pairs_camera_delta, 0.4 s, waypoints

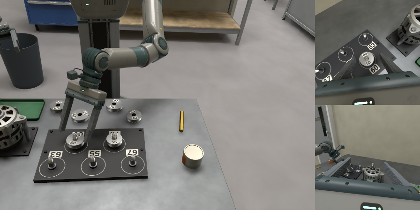R -551 -175 878, 46 64 -61, -89 32 -33, 128. L -282 95 883, -31 94 11, -90 -33 28, 93. Camera 718, 8 -77 -63

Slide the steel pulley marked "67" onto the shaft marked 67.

R: position x=+0 y=+0 z=+0 rotation rx=-0.1 ry=+0.0 rz=+0.0 | L: position x=-11 y=-81 z=+53 rotation rx=+0.6 ry=+2.8 rz=+1.4
